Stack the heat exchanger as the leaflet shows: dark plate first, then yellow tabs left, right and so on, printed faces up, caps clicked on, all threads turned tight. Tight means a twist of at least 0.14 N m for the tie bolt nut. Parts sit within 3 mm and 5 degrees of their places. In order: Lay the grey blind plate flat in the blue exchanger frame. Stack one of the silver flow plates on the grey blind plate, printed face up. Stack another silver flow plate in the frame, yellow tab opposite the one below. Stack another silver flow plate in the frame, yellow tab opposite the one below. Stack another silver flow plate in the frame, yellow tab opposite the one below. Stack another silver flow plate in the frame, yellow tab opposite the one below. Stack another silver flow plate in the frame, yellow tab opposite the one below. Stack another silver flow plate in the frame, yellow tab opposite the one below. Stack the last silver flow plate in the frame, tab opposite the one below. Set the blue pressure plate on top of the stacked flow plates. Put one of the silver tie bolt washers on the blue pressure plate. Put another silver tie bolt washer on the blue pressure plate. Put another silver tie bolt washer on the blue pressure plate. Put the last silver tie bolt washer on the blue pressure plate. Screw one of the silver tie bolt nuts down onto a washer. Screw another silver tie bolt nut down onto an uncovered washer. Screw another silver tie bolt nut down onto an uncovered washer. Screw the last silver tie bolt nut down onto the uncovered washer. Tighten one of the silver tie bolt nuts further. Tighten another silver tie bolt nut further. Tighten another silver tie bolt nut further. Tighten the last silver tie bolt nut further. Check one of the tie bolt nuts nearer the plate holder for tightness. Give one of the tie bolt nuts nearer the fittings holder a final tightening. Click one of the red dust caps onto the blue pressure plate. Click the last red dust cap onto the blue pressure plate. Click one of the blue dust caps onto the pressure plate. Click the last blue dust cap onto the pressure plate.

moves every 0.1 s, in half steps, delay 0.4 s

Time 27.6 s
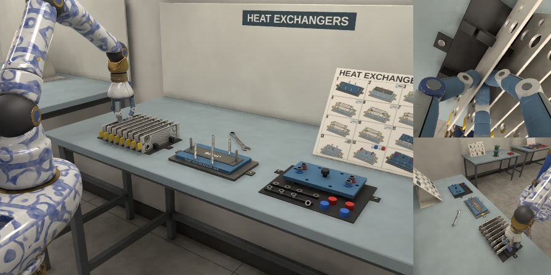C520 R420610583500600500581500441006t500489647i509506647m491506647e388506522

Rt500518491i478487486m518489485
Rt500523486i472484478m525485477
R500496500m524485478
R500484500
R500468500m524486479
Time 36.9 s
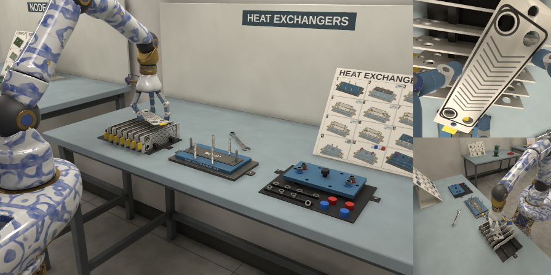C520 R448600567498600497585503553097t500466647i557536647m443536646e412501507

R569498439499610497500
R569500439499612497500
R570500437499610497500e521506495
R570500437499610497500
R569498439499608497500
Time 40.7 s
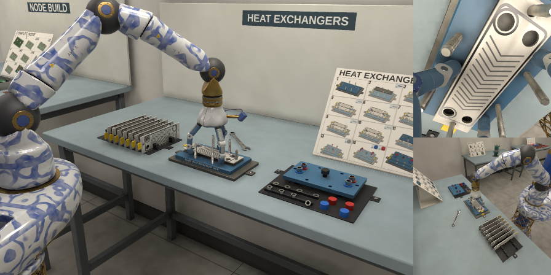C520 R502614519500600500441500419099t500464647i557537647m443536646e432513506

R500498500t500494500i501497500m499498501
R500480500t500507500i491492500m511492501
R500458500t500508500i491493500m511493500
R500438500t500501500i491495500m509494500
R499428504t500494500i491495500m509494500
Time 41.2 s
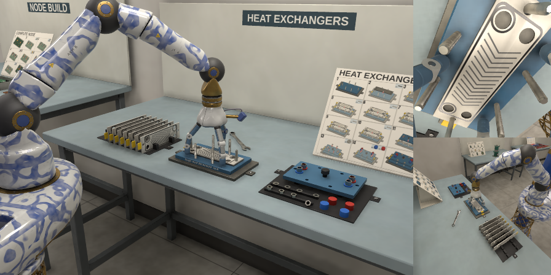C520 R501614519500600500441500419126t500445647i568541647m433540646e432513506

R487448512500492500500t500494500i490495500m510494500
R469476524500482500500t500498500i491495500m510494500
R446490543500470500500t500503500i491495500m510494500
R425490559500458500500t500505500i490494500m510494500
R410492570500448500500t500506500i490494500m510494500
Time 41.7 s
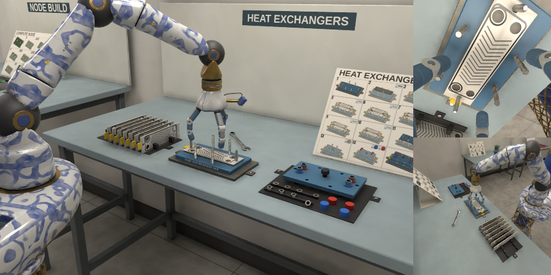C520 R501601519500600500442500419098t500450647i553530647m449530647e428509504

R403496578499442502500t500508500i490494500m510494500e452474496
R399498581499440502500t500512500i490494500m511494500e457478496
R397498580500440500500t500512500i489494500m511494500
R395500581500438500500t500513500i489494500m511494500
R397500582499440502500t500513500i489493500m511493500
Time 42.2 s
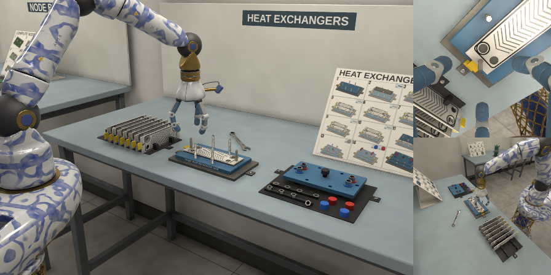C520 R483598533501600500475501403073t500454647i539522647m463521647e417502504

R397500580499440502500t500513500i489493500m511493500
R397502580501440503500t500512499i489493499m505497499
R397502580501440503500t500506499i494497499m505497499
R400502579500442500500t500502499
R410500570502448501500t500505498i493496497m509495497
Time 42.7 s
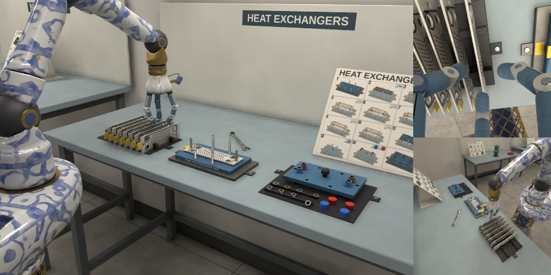C520 R456598555501600500531499405036t500474647i523513647m479512647e405498505

R426504557502458501500t500501500i499500500m500501500
R453518537501472503500t500504499i494497498m505497498
R477532519499486502500t500499501i501501501m498501501
R493526506t500501500i498499500m502499500
R498510499502500501500t500505498i494496497m506496497
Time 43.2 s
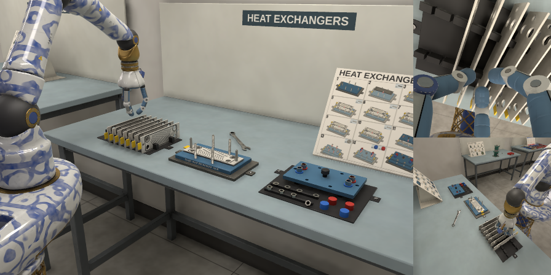C520 R430598575500600500575500433014t500484645i513508645m488507645e398499510

Rt500499501i502501501m498501501
hold
Rt500497502
hold
hold
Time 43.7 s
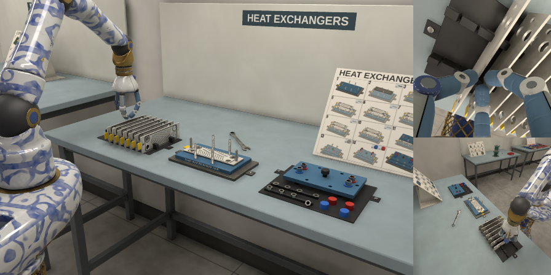C520 R425603579500600500581500441006t500487645i509505644m491505644e397502515

hold
R500512500
R500526500
R501530498
R501526498
R501516498
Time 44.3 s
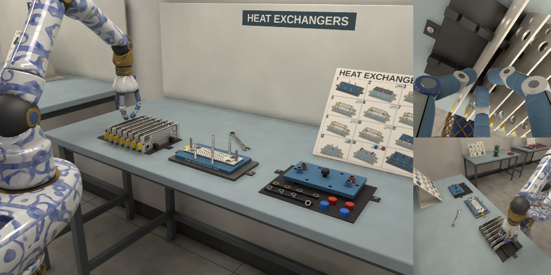C520 R425603579500600500580500441016t500484647i514508646m487508646e397501514

R500506500
hold
hold
R500500500498498499500t500505500i496498500m504498500
hold
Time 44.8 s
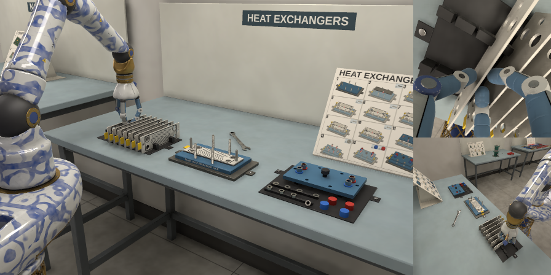C520 R426610579500600500580500441016t500484647i514508646m487508646e398503517

Rt500506500i496497500m504498500
Rt500506500i496497500m504498500
Rt500500499i496497500m504497500
Rt500500499i495497500m500499500
Ri494496499m499500499
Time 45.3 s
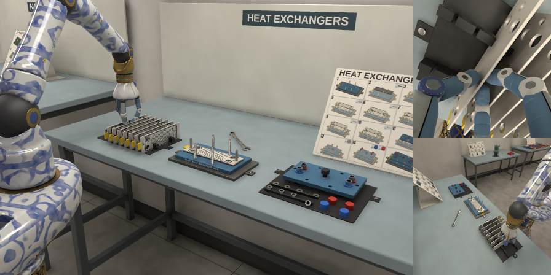C520 R425610579500600499581500441009t500488647i511507647m489506647e398504517

Rt500508497i494496496m506496496
Rt500516492i484490488m517490489
Rt500523487i476485479m526485481
R500492500t500523486i475484478m525484480
R500480500
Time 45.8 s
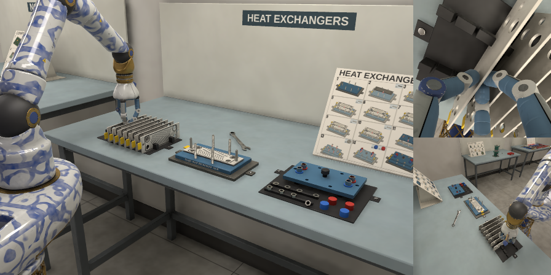C520 R425610579500600499581500441004t500488647i506504648m491505647e398504517

R500466500m524485480
R501454498i476485479
R497460503498500495500
R490484509494500489500
R480502513488500482500
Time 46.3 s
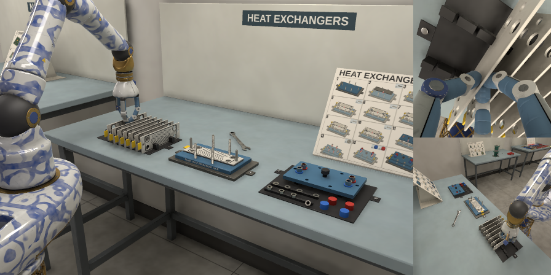C520 R425607579500600499581500441000t500491646i505504646m495504645e398503516

R474508518482500476500
R470508521479500472500
R470510522478500470500e458538546
R470510521479500470500
R471510519479500470500
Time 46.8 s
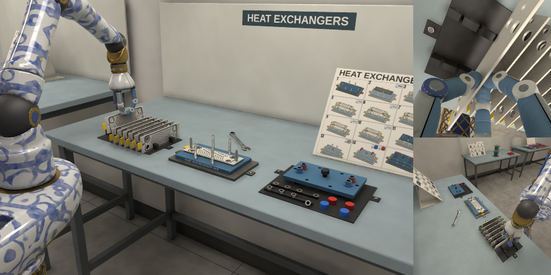C520 R423602581510599493580488441000t500491646i505504646m495504645e393502516

R471510519479500472500
R474510518481500473500
R480512513487498480500
R486514507493498486500
R495512502496500494500
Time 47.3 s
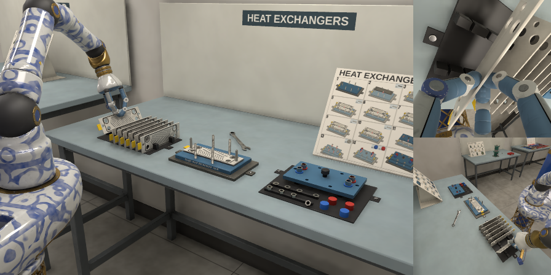C520 R416604586535590474573456447000t500491646i505504646m495504645e382513529

R500506500
R500502500
R500500500
hold
Rt500512494i487492491m513492492
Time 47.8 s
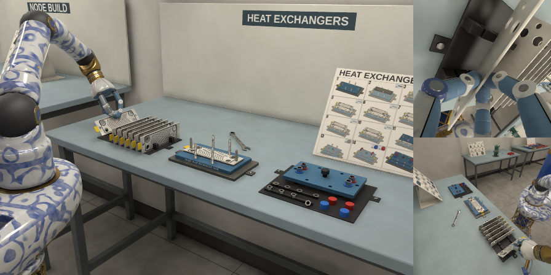C520 R413607588547581466566442452000t500491646i505504646m495504645e374523536

Rt500501500i499500500m501500500
Rt500499500i501500500m499500500
Rt500499499i501500499m499500499
Rt500499499i501500499m499500499
Rt500498499i502501499m498501499
Rt500492499i508504500m492504500
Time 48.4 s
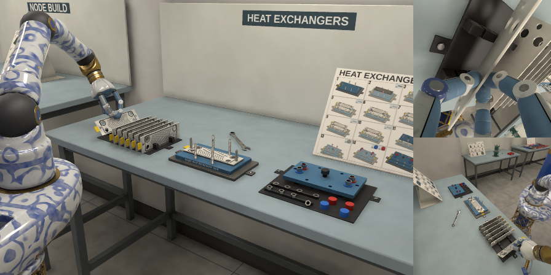C520 R413607588547582466566442452001t500490647i506505646m494505646e374523536

Rt500492499m492503501
Rt500495500i507503501m493503502
hold
R497506501
R493516506t500501500
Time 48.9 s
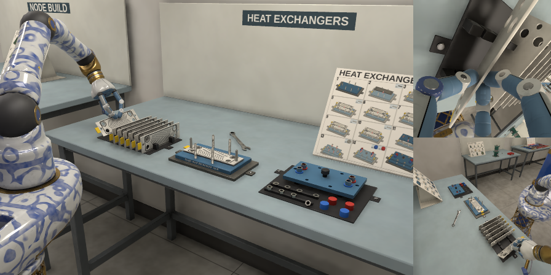C520 R413607588547582466566442452009t500485646i509506646m491507645e374523536

R488524508
R486524509
R486524509
R485522511
R488516508
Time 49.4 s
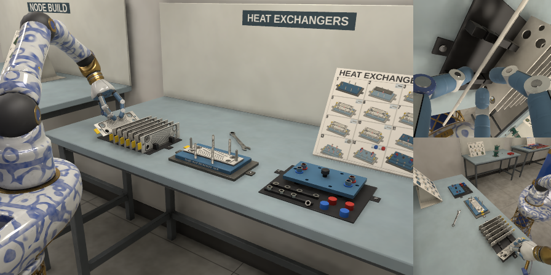C520 R412608589547582466566442452022t500480646i516509647m484509647e374524537

R494508504
hold
hold
hold
R503498497504500506500t500495500i506503500m494503500
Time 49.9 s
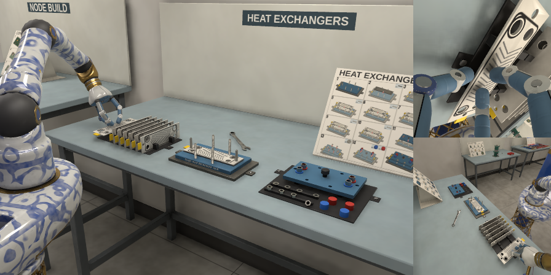C520 R408614592547581466566442452022t500480646i516509647m484509647e373530540

R507496494509500514500t500489500i510506500m490506500
R512494492515498521500t500484500i514508500m486508500
R514494491518498526500t500483500i516509500m484509500
R514494491519498529500t500483500i516509500m483509500
R514494491521500530500t500483500i517510500m483509500
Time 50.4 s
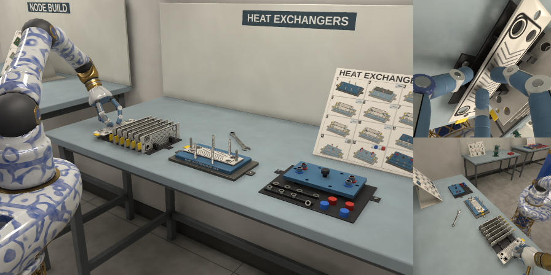C520 R408615591544584468568445451027t500478646i518511647m482511647e373529539

R513494488521500530500t500482500i516510500m484509500
R515494489521498530500t500482500i517510500m484510500
R514494491519498527500t500486500i513507500m487508500
R514494491519500527500
R512496492515500523500
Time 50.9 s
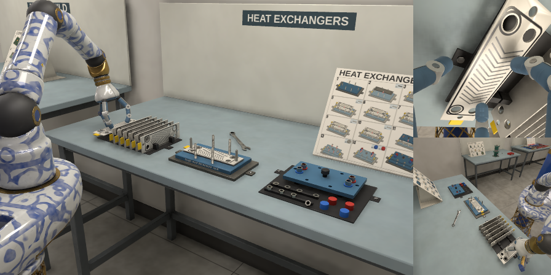C520 R411614589523596483578472445081t500451647i542524647m458524647e383516531

R511496494511500515500
R503498497505500509500
hold
hold
R502500501500500500500
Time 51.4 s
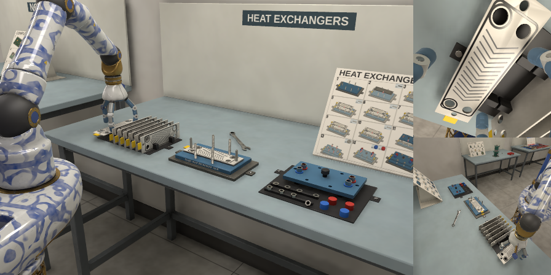C520 R414613587500600500583499444115t500435647i557532647m443533647e394507522

R502502501
R500516500500498500500
R498526499
R500520500
hold
R501500498
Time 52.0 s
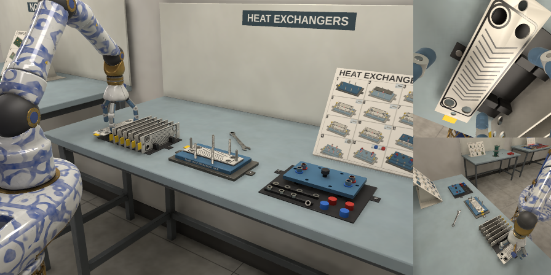C520 R414613587498600501583503444115t500435647i557532647m443533647e396507521

hold
Rt500508501
Rt500509501
Rt500509501
Rt500509501
Rt500509501
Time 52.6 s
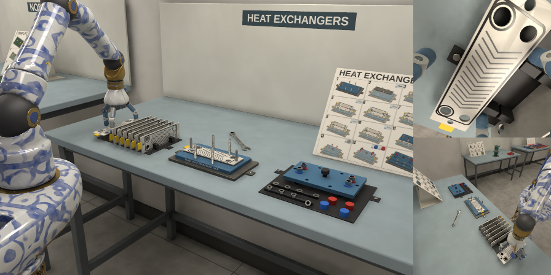C520 R414617587498600501583502444115t500435647i557532647m443533647e397508523

Rt500509500
Rt500509500
Rt500509500
Rt500509499
Rt500507499
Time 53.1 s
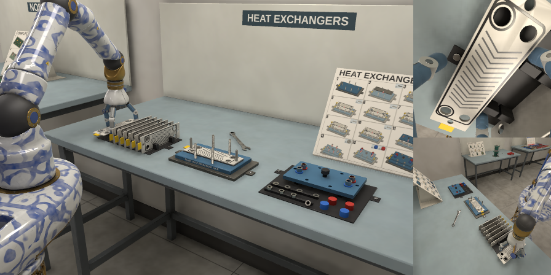C520 R414617587498600501583502444106t500448648i557532647m443533647e397508523

Rt500506499
Rt500508499
Rt500508499
R500496500t500509499
R500478500
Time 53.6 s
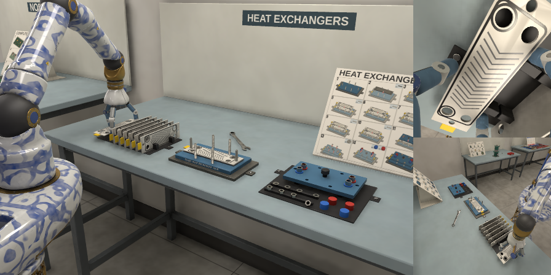C520 R414617587498600501583502444098t500460648i557533647m443533647e397508523

R500456500t500506499i499498500m501497500
R500436500t500503499
R503426499500498500500
R519446486500490500500
R540472469500480500500
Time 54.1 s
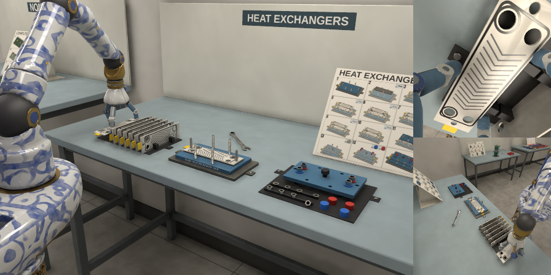C520 R414615587498600501583502444097t500465648i557535647m443536647e397508522

R567484451500466500500
R586482435501454498500
R599482423501448498500
R605486419501446498500
R608492418499444497500
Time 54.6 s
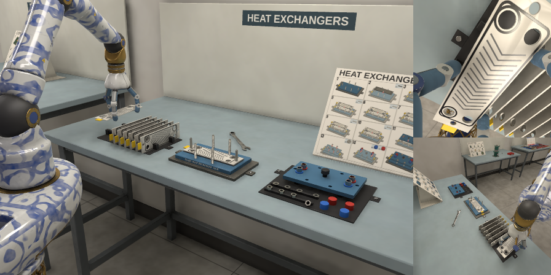C520 R418601584498600502587503451097t500464648i557535647m443535647e397502515

R608496418499444497500
R607500420499444497500e548500461
R607500420501444498500
R608500418501444498500
R608500418499442497500
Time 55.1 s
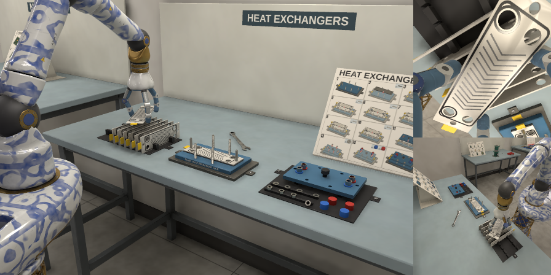C520 R444598564498600502600502496097t500464648i557535647m443535647e407497503

R607500420500442496500
R605500419499444497500
R596500426499450497500
R584502434499456497500
R566510449499470497500
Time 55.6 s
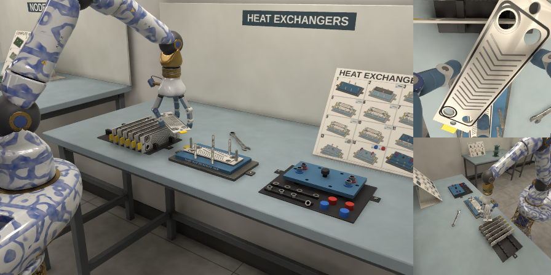C520 R473598542499600501589501546097t500464648i557535647m443535647e420498493

R549520463499484497500
R536528475501492498500
R525530480
R513520488
hold
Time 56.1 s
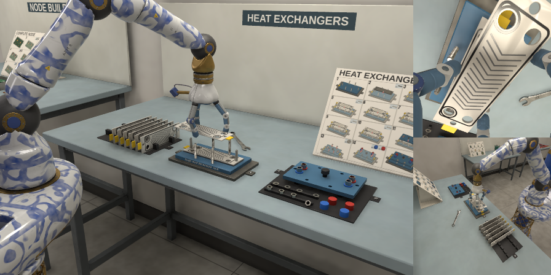C520 R495598524499600500563500578097t500464648i557535647m443535647e432504486

hold
R500498500
R500500500
R500506500498500499500
R503514499
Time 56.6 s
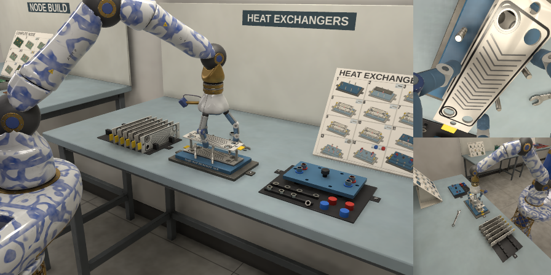C520 R502604519500600501559499581097t500464648i557535647m443535647e437507485

R503516499
R500514500
R498516499
R500522500
R500528500
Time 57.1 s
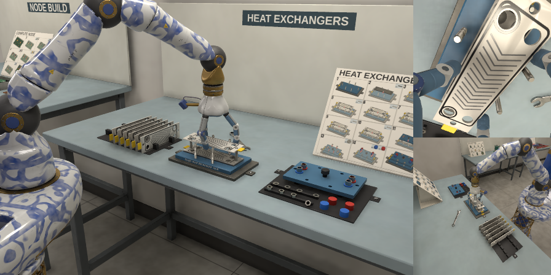C520 R503606519500600500559500581097t500464648i557535647m443535647e438508486

R500530500
R500520500
hold
R498500499
hold
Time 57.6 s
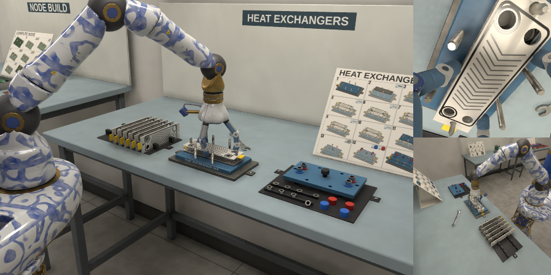C520 R503612519500600500559500581097t500464648i557535647m443535647e439510487

Rt500501499i500498500m501498500
R500500500i500499500m500499500
R501500503t500499500i501500500m499500500
R501498503t500499500i501501500m499501500
R501498503t500498500i502501500m498501500
Rt500498500i503502500m497501500
Rt500494500i505503500m494503500
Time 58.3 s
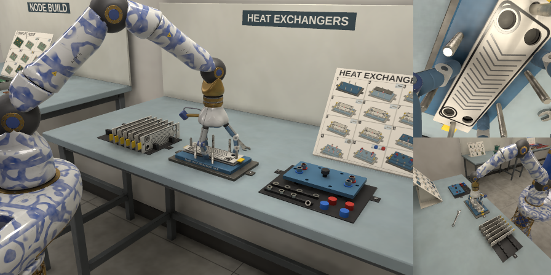C520 R503614519500600500559500581097t500464648i557535647m443535646e440511487

Rt500485499i510504500m490504500
Rt500476499i511504500m490505500
R500496500t500501500i497496500m503496500
R500478500t500507499i490493500m510493500
R500456500t500507499
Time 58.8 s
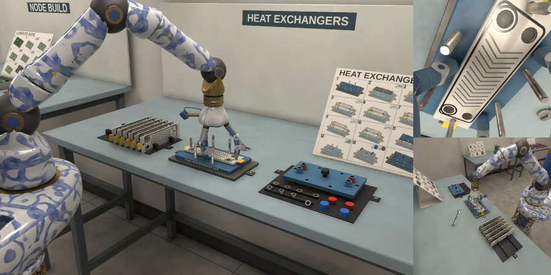C520 R503614519500600500559500581108t500458648i561538647m438538647e440511487

R500436500t500498499i492495499m509495499
R499430502499502502500t500494500i490494500m510494500
R484450513499510502500i490494500m510494500
R464478526499522502500t500499500i489494500m511494500
R438488547500538500500t500504500i490494500m511494500
